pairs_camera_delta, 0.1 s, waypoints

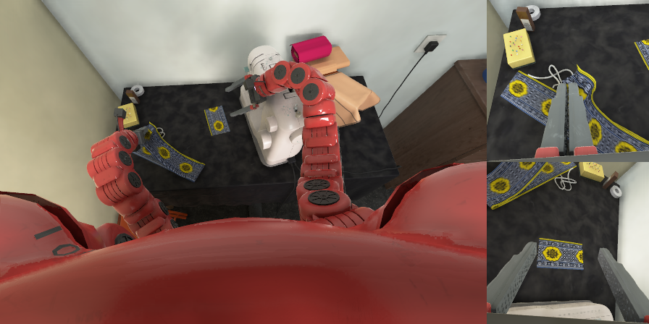R -43 -216 780, -72 14 68, -19 -98 1, 80. L -359 -114 781, -9 -34 93, 99 -13 4, 2. Camera 845, 0 -40 -92

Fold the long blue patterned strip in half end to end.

R: position x=+0 y=+0 z=+0 rotation rx=+0.0 ry=-0.1 rz=+0.0 | L: position x=-67 y=-26 z=+52 rotation rx=-0.1 ry=-4.9 rz=-10.2 grip=-2
